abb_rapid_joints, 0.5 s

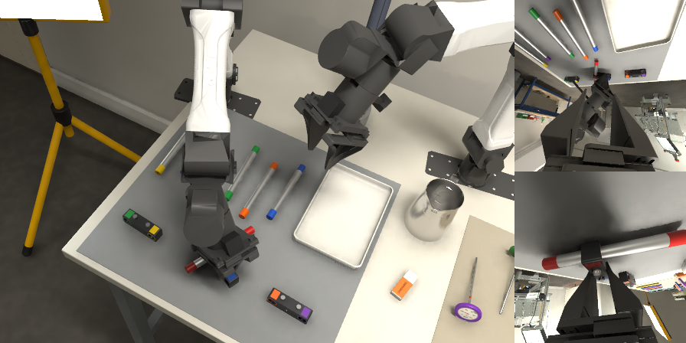R joints 19 25 101 26 71 -31, 470 -120 817, 32 45 -83, -82 57 0, 20. L joints 57 5 88 54 101 15, 287 -18 991, 45 -36 -82, 63 78 0, 45. Camera 820 3 1640, -57 -14 -81, -33 94 7
T_ROB_R: MoveAbsJ [19.4,24.9,101.1,25.7,71.2,-31.1], vmax, fine, tool0;
T_ROB_R: g_MoveTo 19.7;
T_ROB_L: MoveAbsJ [57.4,4.8,87.7,53.7,100.6,15.4], vmax, fine, tool0;
T_ROB_L: g_MoveTo 44.9;

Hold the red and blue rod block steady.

T_ROB_R: MoveAbsJ [19.2,24.6,100.2,27.8,71.2,-31.2], vmax, fine, tool0;
T_ROB_R: g_MoveTo 43.7;
